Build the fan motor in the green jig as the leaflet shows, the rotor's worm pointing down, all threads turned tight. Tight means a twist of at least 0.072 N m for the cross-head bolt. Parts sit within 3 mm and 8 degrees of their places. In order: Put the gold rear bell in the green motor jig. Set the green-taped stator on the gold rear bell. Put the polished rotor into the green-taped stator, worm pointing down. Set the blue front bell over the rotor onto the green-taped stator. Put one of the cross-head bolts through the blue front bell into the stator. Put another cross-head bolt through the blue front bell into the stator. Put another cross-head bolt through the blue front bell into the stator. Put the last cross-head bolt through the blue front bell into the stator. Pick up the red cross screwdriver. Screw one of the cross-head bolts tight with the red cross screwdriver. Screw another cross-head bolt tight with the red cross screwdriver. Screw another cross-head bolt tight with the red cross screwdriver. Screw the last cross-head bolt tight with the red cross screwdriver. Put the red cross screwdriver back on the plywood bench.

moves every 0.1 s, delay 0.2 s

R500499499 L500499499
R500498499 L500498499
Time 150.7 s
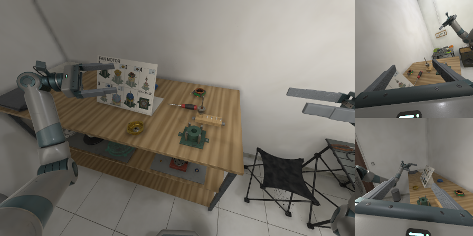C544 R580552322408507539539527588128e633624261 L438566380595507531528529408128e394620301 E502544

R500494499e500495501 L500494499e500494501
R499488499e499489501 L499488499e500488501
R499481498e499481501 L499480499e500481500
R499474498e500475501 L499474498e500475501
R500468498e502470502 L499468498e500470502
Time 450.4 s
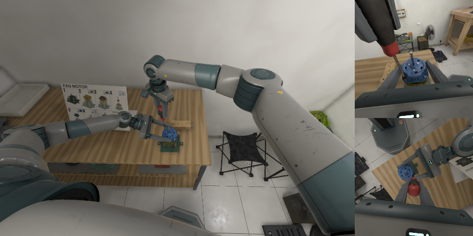C551 R481637360500600500433500575031e555563318 L492670351588547498497500400083e372605303 E516551

R501501498500529500500
R501501498500528500500
R501501498500528500500
R501501498500527500500
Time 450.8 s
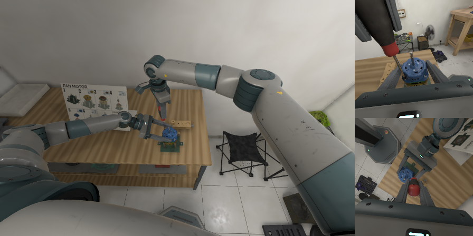C551 R481637360500600500458500591031e555563318 L492670351588547498497500400083e372605303 E516551

R501501498500527500500
R501501498500527500500
R501501498500528500500
R501501498500528500500
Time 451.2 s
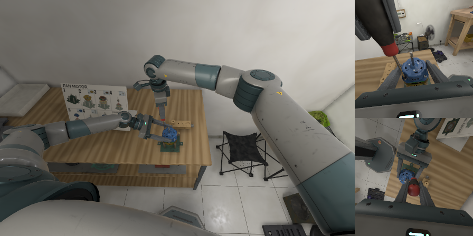C551 R481637360500600500485500599031e555563317 L492670351588547498497500400083e372605303 E516551

R501501498500537500500e497508499
R502502498500552500500
R502502498500567500500
R502501498500576500500
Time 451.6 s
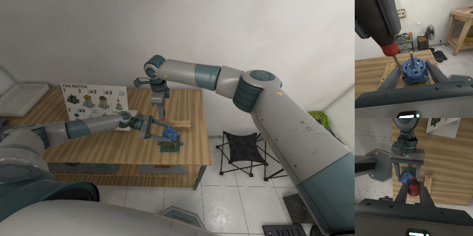C551 R481637360500600500520500598031e555564317 L492670351588547498497500400083e372605303 E516551

R502501498500580500500
R502502498500581500500
R502502498500582500500
R502501498500582500500
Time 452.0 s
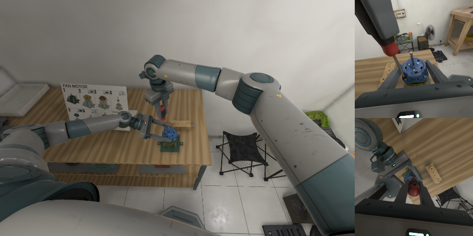C551 R482637360500600500575500566031e555566317 L492670351588547498497500400083e372605303 E516551

R501501497500582500500
R501501497500582500500
R501502497500582500500e499513497
R501501497500582500500
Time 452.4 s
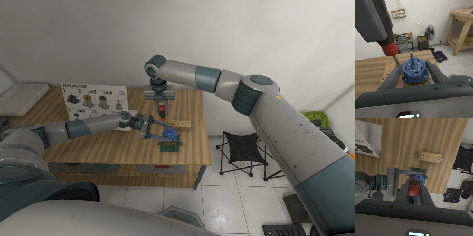C551 R482637360500600500599500488031e556567317 L492670351588547498497500400083e372605303 E516551

R501501497500578501500
R501501498500559501500
hold
hold
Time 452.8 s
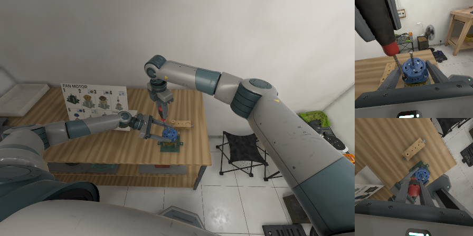C551 R482637360500600500550500413031e556571316 L492670351588547498497500400083e372605303 E516551

hold
hold
hold
R500498498500503500500
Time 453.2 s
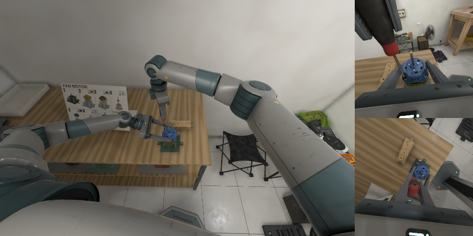C551 R482637360500600500530500405031e556571316 L492670351588547498497500400083e372605303 E516551

R500495498500500500500
R500494498500480500500
R501494498500456501500
R501496498500435501500
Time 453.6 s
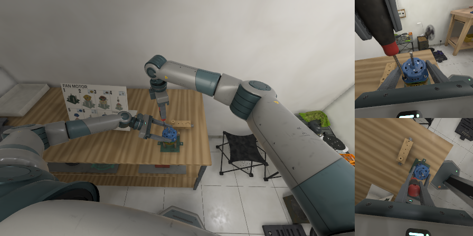C551 R482637360500600500532500405031e555571316 L492670351588547498497500400083e372605303 E516551

R501498499500425501500
R501498499500421500500
R501498499501419500500
R500498499501419500500
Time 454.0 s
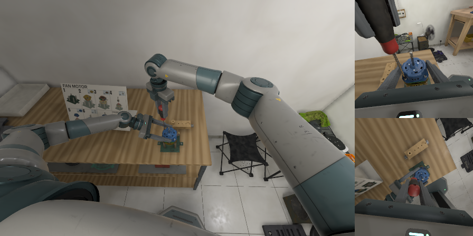C551 R482636359500600499586500449031e556568317 L492670351588547498497500400083e372605303 E516551

R500499499500419500500
R500499499500419500500
R500498499500418500500
R500498498500418501500
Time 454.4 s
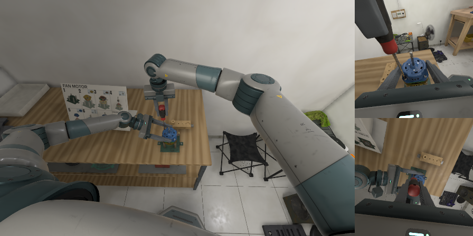C551 R482636360500600500598500520031e556566317 L492670351588547498497500400083e372605303 E516551

R500499498500418500500
R501499498500418500500
R501499498500419500500
R500498498500419500500
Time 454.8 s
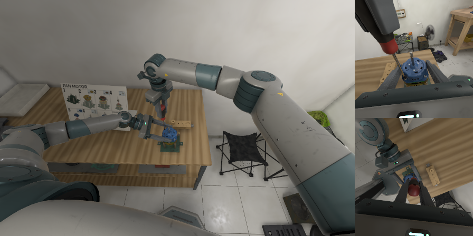C551 R481636360500600500550500587031e556564317 L492670351588547498497500400083e372605303 E516551

R500498498500419500500
R501498498500423500500e497501500
R501499498500437500500
R501499498500452500500
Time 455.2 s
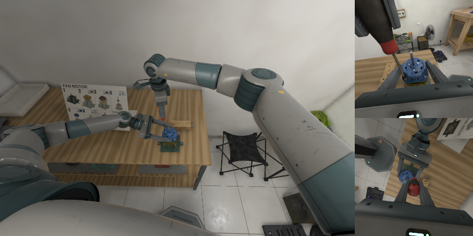C551 R481636360500600500468500595031e556562317 L492670351588547498497500400083e372605303 E516551

R501499498500464500500
R501499498500470500500
R501499498500472500500
R501499498500472500500
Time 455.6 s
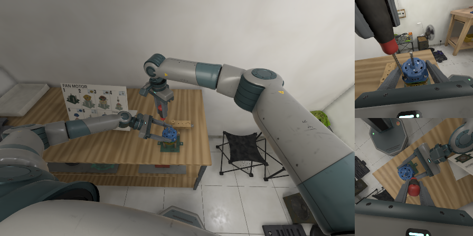C551 R481636359500600500425500566031e556562317 L492670351588547498497500400083e372605303 E516551

R501498498500473500500
R501498498500473500500
R501498498500473500500
R501499498500473500500
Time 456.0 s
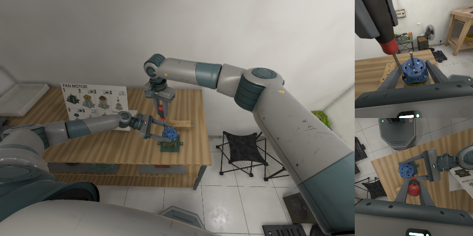C551 R481636359500600500409500542031e556562318 L492670351588547498497500400083e372605303 E516551

R501499498500473500500
R501499498500473500500
R501499498500463500500
R502498498500448500500
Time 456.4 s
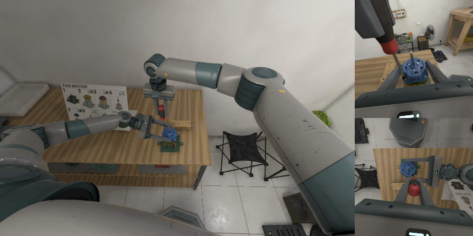C551 R481636359500600500401500514031e556562318 L492670351588547498497500400083e372605303 E516551

R502500498500446500500
R502504498500460500500
R501506499500491500500
R500505499500527500500
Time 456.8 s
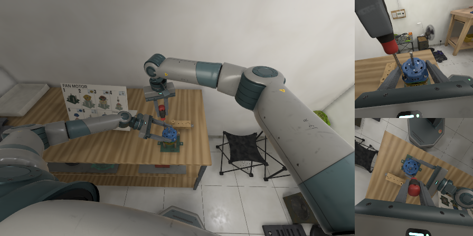C551 R482636359500600500407500462031e556561318 L492670351588547498497500400083e372605303 E516551

R500502499500554500500
R500502499500571500500
R500502499501578500500
R500501499501581500500
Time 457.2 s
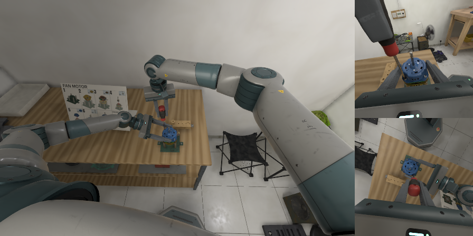C551 R481637359500600500400500498031e556562318 L492670351588547497497500400083e372605303 E516551

R501501499501577500500
R501501499500563500500
R501501499500548500500
R501501498500537500500e497508499
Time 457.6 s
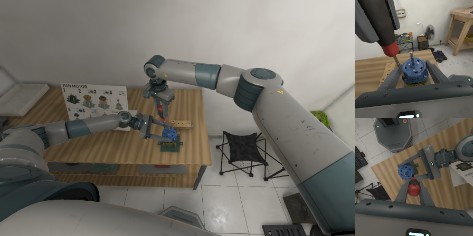C551 R481637360500600500423500564031e555562318 L492670351588547498497500400083e372605304 E516551

R501501498500531500500
R501501498500529500500
R501501498500528500500
R501501498500528500500
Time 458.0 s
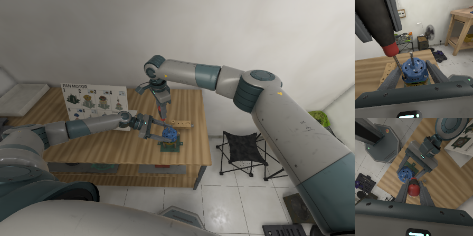C551 R481637360500600500458500591031e556564317 L492670351588547498497500400083e372605303 E516551

R501501498500528500500
R501501498500528500500
R501501498500527500500
R501501498500527500500
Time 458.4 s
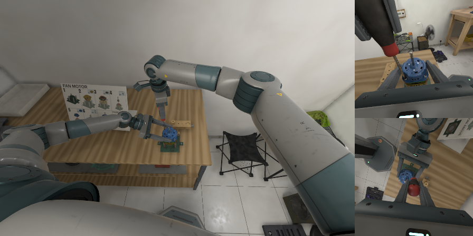C551 R481637360500600500485500599031e556564317 L492670351588547498497500400083e372605303 E516551

R501501498500527500500
R501501498500537500500
R502501499500553500500
R502501499500567500500
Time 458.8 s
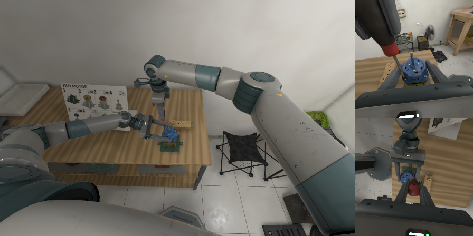C551 R481637360500600500514500599031e556565317 L492670351588547498497500400083e372605303 E516551

R502501498500576500500
R502501498500580500500
R502501498500582500500
R502501498500582500500
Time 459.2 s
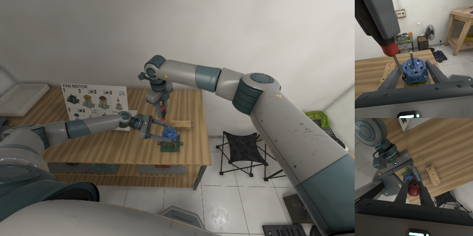C551 R482637360500600500575500566031e556566317 L492670351588547498497500400083e372605303 E516551

R501501498500582500500e496511498
R501501498500582500500
R501501497500583500500
R501501497500583500500
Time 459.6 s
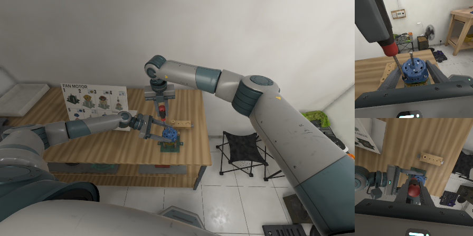C551 R482637360500600500599500487031e555568317 L492670351588547498497500400083e372605303 E516551

R501501497500583501500
R501502497500578501500
R501501498500559501500
hold
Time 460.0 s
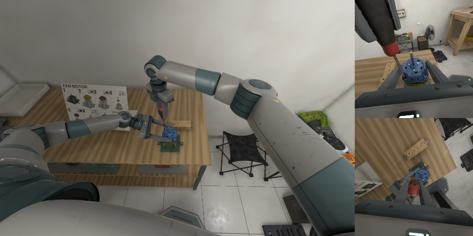C551 R482637360501600500564500423031e555570317 L492670351588547498497500400083e372605303 E516551

hold
hold
hold
hold
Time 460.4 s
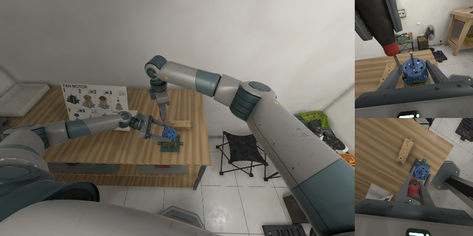C551 R482637360500600500529500404031e555572316 L492670351588547498497500400083e372605303 E516551

R500498498500502500500
R500494498500500500500
R500494498500480500500e499486502
R501494499500456501500
R501496499500435501500
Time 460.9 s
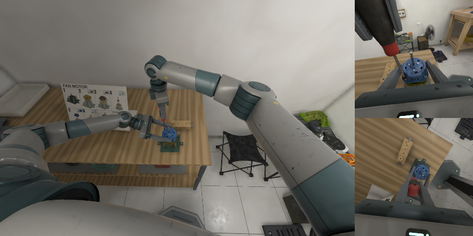C551 R482637359500600500528500404031e555572316 L492670351588547498497500400083e372605303 E516551

R501498499500425501500
R501498499500421500500
R501498499500420500500
R500498499500419500500
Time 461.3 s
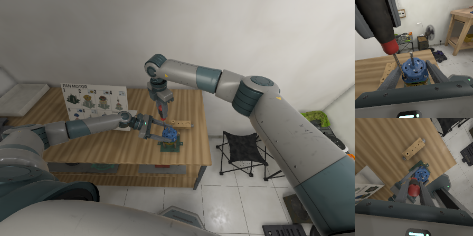C551 R482636360500600500579500439031e556567317 L492670351588547498497500400083e372605303 E516551

R500498499500419500500
R500499499500419501500
R500499498500420501500e497501500
R500499498500420501500
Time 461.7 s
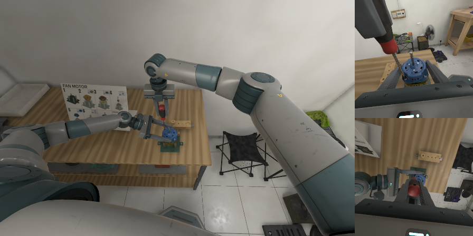C551 R482636360500600500600500508031e556565317 L492670351588547498497500400083e372605303 E516551

R500499498500420500500
R500499498501419500500
R500498498500419500500
R500498498500419500500
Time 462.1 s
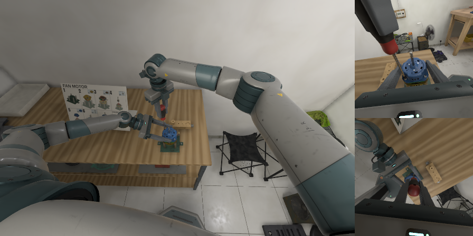C551 R481636360500600500553500585031e556564317 L492670351588547498497500400083e372605303 E516551

R501498498500419500500
R501499498500422500500
R501499498500435500500
R501499498500451500500
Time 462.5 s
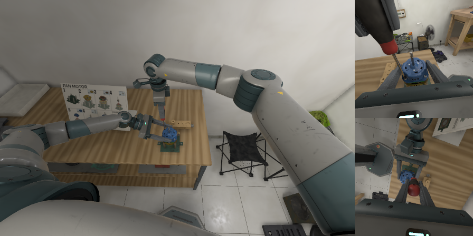C551 R481636360500600500472500596031e556562317 L492670351588547498497500400083e372605303 E516551

R501498498500463500500
R501498498500469500500
R501498498500472500500
R501499498500473500500
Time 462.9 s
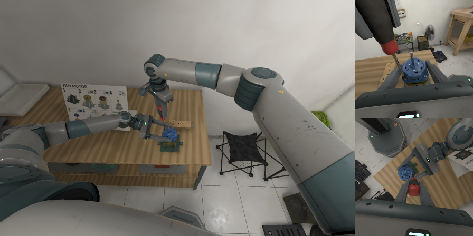C551 R481636359500600500429500571031e556562318 L492670351588547498497500400083e372605303 E516551

R501499498500473500500
R501499498500473500500
R501499498500473500500
R501499498500473500500
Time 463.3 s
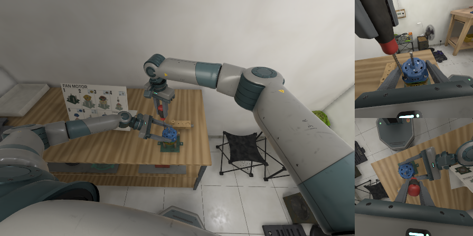C551 R481636359500600500410500544031e556561318 L492670351588547498497500400083e372605303 E516551

R501499498500473500500
R501498498500473500500
R501498498500465500500
R502498498500450500500
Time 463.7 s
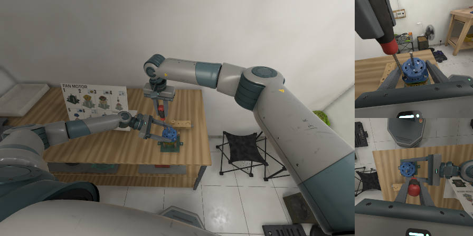C551 R481636359500600500402500520031e556561318 L492670351588547498497500400083e372605303 E516551

R502500498500446500500
R502504499500458500500
R501506499500487500500e496509499
R500505499500522500500
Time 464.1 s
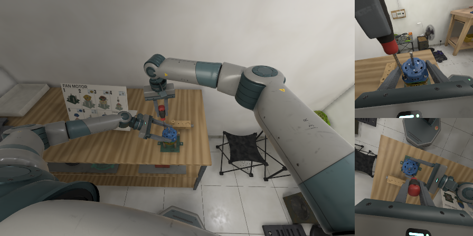C551 R482636359500600500405500470031e556561318 L492670351588547498497500400083e372605303 E516551

R500503498500551500500
R500501498501569500500
R500502499501577500500
R501501499501580500500
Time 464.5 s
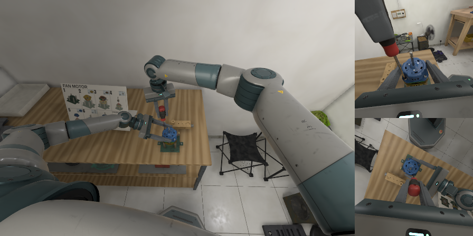C551 R481637359500600500402500479031e555562318 L492670351588547498497500400083e372605303 E516551

R501501499500581500500
R501501499500581500500
R501501499500579500500
R501501499500566500500
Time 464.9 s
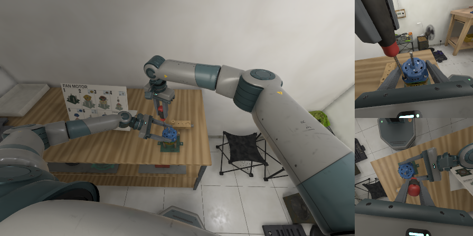C551 R481638360500600500423500564031e555563318 L492670351588547498497500400083e372605304 E516551

R501501498500551500500
R501501498500538500500
R501501498500532500500
R501501498500529500500
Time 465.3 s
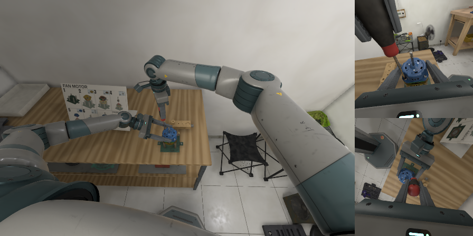C551 R481638360500600500479500598031e555564317 L492670351588547498497500400083e372605303 E516551

R501501498500528500500
R501501498500528500500e497507499
R501501498500528500500
R501501498500528500500
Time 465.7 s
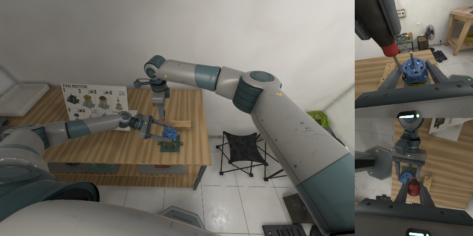C551 R481638360500600500506500600031e555564317 L492670351588547498497500400083e372605303 E516551

R501501498500528500500
R501501498500528500500
R501501498500528500500
R501501498500537500500
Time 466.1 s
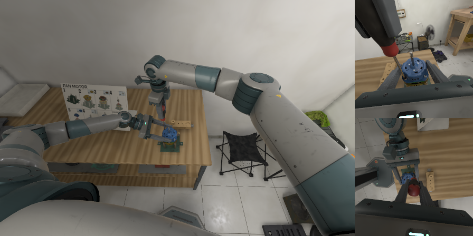C551 R481638360500600500534500594031e555566317 L492670351588547498497500400083e372605303 E516551

R502501498500550500500
R502501498500564500500e497502500
R502501498500573500500
R502501498500578500500
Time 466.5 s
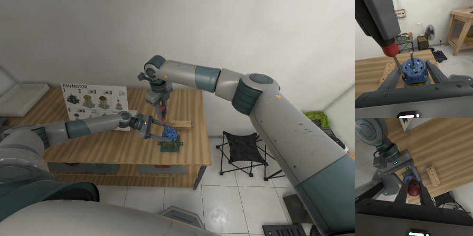C551 R481638360500600500570500571031e555566317 L492670351588547498497500400083e372605303 E516551

R501501497500580500500
R501501497500581500500
R501501497500581500500
R501501497500581500500
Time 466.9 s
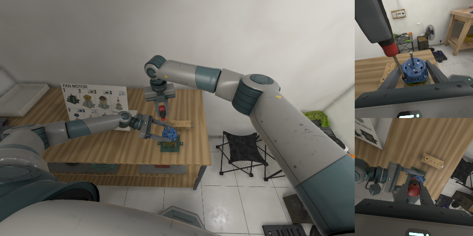C551 R482638360500600500600500500031e556567317 L492670351588547498497500400083e372605303 E516551

R501501497500581501500
R501502497500578501500
R501502497500559501500
hold
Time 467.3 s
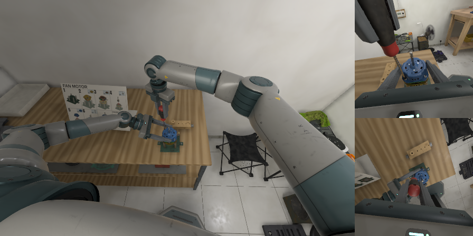C551 R482638360500600500568500426031e556569317 L492670351588547498497500400083e372605303 E516551

hold
hold
hold
hold
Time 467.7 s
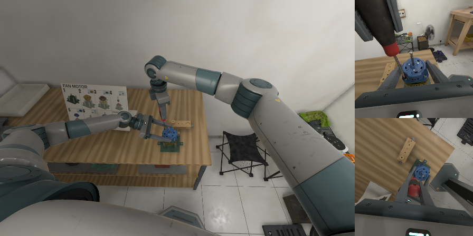C551 R482638360500600500535500406031e556570317 L492670351588547497497500400083e372605304 E516551

R500501498500499500500
R500499498500496500500
R500494498
R501489499500493501500
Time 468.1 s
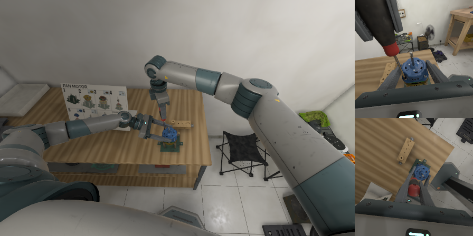C551 R482638359501600500534500406031e556570317 L492670351588547497497500400083e372605304 E516551

R501486499500476501500
R501485499500454501500
R501485498500436500500
R501485497500426500500
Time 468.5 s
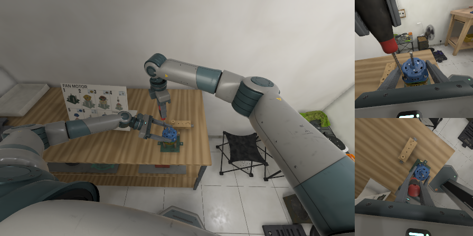C551 R482635359500600500552500415031e556567317 L492670351588547497497500400083e372605303 E516551

R502485491500422500500
R504487484500421500500
R506492476500420500500
R509495470500420500500
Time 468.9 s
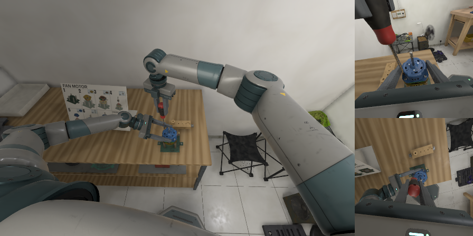C551 R482631359500600500594500466031e557564317 L492670351588547497497500400083e372605303 E516551

R513497469500420500500
R518498471499421500500
R522499476499421500500
R525499481499421500500
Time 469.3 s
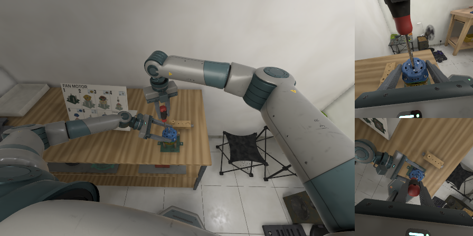C551 R484630351500600501588500547031e562561318 L492670351588547497497500400083e372605303 E516551

R525499486500420500500
R524500489500420500500
R521502492500420500500
R516505493500420500500
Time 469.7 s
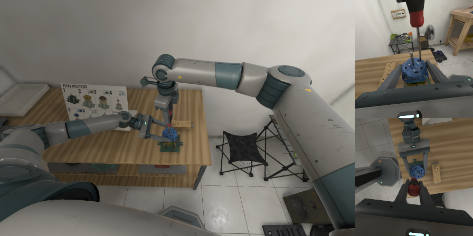C551 R492630345500600500515500599031e573560317 L492670351588547497497500400083e371605303 E516551

R511507495500420500500
R507509496500420499500
R504508497500421499500
R502506498500424500500
